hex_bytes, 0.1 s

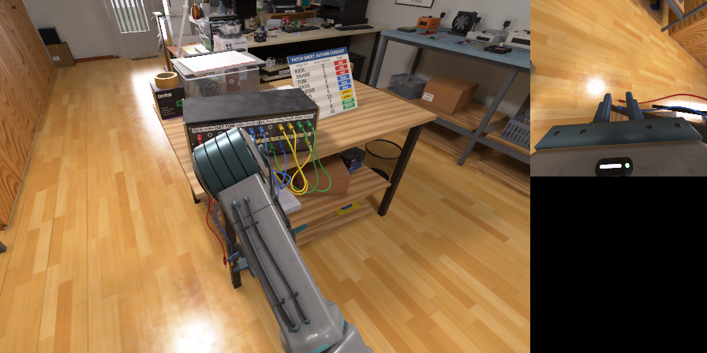R -97 732 465, -64 75 19, -51 -59 62, 26. Base. Head -11 39. Camera 1315, 0 63 78, 100 0 0

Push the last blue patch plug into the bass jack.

72477C9157B481A9BEC48800800800800800
